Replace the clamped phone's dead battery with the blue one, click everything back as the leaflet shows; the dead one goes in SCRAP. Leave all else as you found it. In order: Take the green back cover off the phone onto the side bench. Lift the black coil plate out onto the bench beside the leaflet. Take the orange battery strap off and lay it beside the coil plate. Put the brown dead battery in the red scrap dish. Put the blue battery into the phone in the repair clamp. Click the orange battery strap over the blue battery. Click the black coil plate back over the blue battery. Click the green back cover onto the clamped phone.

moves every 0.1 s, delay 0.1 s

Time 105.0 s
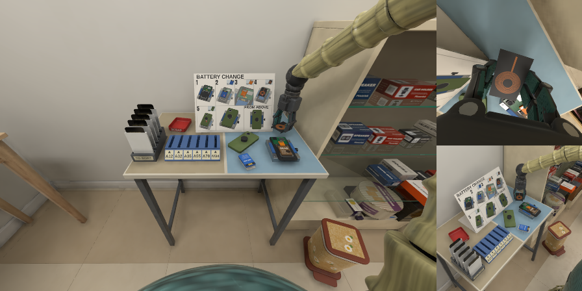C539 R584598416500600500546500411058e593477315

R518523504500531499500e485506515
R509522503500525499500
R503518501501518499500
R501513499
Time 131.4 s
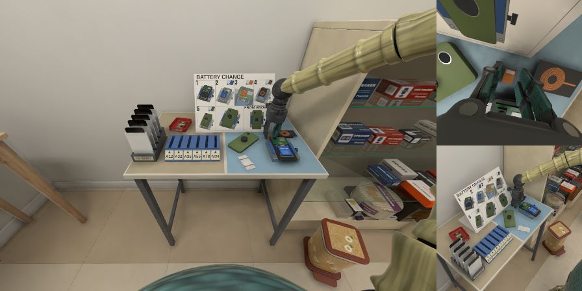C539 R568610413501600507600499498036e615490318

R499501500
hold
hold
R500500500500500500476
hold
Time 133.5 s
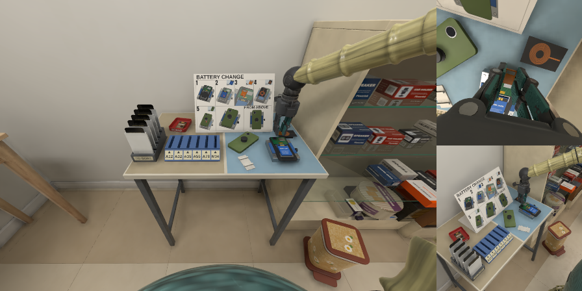C539 R574597399500600500600500500021e625485302

R496504469496499500500e506496487
R498507481e503499495
R499505492498500500500e501500500
Re500501501
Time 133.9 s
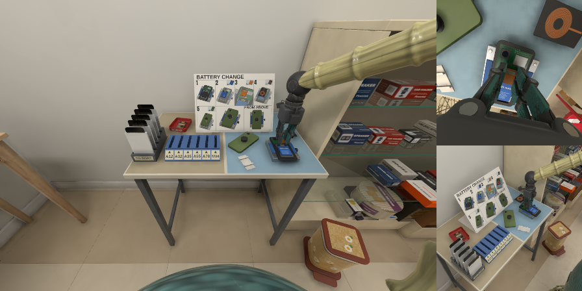C539 R574600388500600496600500501021e627484298

hold
R499500500
hold
hold
hold
R499500500
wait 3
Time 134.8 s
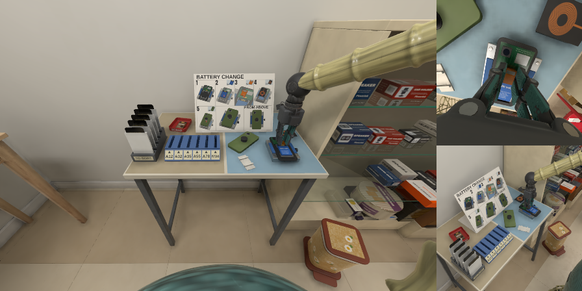C539 R573600387500600496600500500021e627484299

R500501499
R500504500499500500500
R499508500497500500500
R499510501496500500500
R499508500
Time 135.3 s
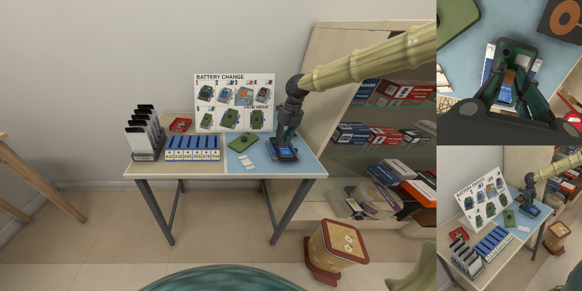C539 R573602388500600493600500501021e626485301

R499508500499500500500
hold
hold
R499503499501500500500
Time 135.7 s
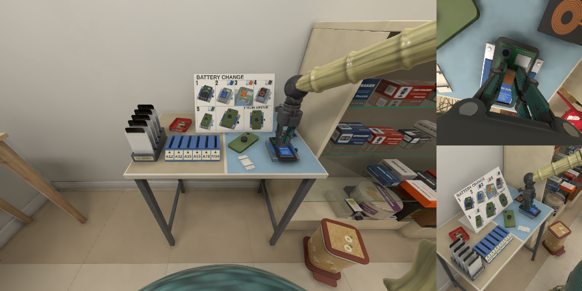C539 R573602388501600492600499501021e625485302

R499498499503500500500
R499497499
hold
hold
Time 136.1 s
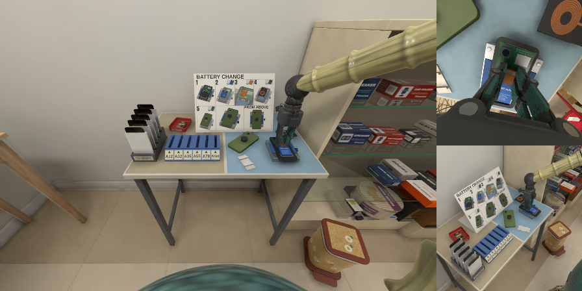C539 R573602387501600494600499501021e625484300

R499496500502500500540
R499496500502500500540
R499496499501500500540
R499500499500500500539
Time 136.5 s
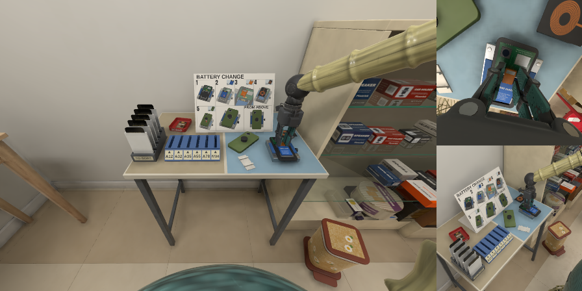C539 R573601388501600495600499501047e626484299

hold
hold
R500497500
R500492500e504501496
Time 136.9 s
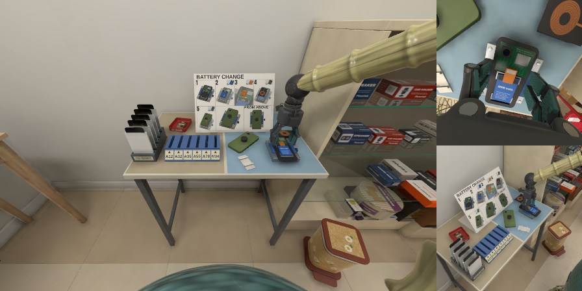C539 R573601387501600495600500501074e625484299

R498489504500504500500
R495489510501512500500
R491491519501521500500
R490495526501529500500e471490516
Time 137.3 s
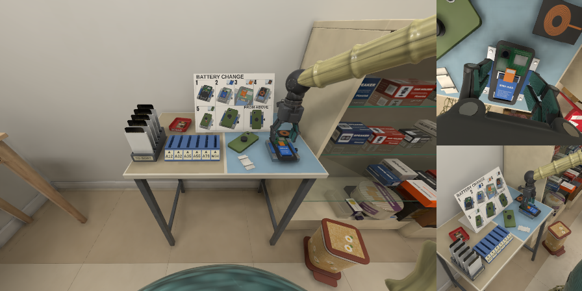C539 R572597390500600496599500488074e621481300

R497498531501533500500e472493519
R510500534501534499500e476497517
R522500533501534499500e482499514
R530500530502533499500e487500511
